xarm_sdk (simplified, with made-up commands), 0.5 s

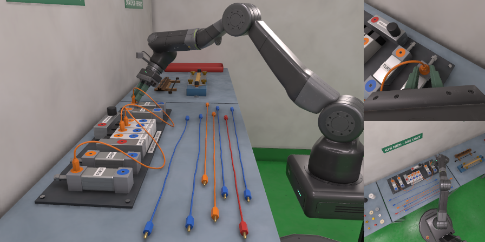R 749 -280 874, 50 42 -76, 64 -77 0, 24. Base. Camera 456 857 1194, 9 -93 -34, -100 -9 -1
arm.set_servo_cartesian([749.4, -280.5, 874.5, 179.9, -40.8, 40.0])
arm.set_gripper_position(187)
base.move(0.0, 0.0, 0.0)

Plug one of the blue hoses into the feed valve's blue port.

arm.set_servo_cartesian([738.9, -289.5, 912.1, 178.1, -37.9, 42.6])
base.move(0.0, -0.1, 0.0)
